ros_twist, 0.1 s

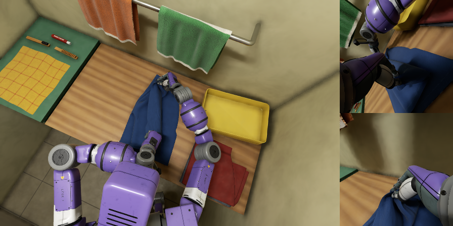R 780 -209 74, 31 63 -72, 92 -39 5, 0, tips 14 37 125, 22 51 126, 2 49 125, -13 47 121. L 454 -114 86, 26 28 -93, -74 68 0, 0, tips 16 -36 125, 22 -51 126, 7 -52 126, -12 -47 122. Base. Camera 278 -135 987, 32 -10 -94, -16 -99 5

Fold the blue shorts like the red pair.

right_twist: {linear: {x: 0.008, y: 0.016, z: 0.029}, angular: {x: -0.12, y: -0.05, z: -0.09}}
right_gripper: {position: 0.000}
right_thumb: {thumb_x: 0.000, thumb_y: 0.000, thumb_z: 0.000}
right_index: {index_x: 0.000, index_y: 0.000, index_z: 0.000}
right_middle: {middle_x: 0.000, middle_y: 0.000, middle_z: 0.000}
right_ring: {ring_x: 0.000, ring_y: 0.000, ring_z: 0.000}
left_twist: {linear: {x: 0.012, y: 0.028, z: 0.040}, angular: {x: 0.00, y: 0.00, z: 0.00}}
left_gripper: {position: 0.000}
left_thumb: {thumb_x: 0.000, thumb_y: 0.000, thumb_z: 0.000}
left_index: {index_x: 0.000, index_y: 0.000, index_z: 0.000}
left_middle: {middle_x: 0.000, middle_y: 0.000, middle_z: 0.000}
left_ring: {ring_x: 0.000, ring_y: 0.000, ring_z: 0.000}
cmd_vel: {linear: {x: 0.000, y: 0.000}, angular: {z: 0.00}}
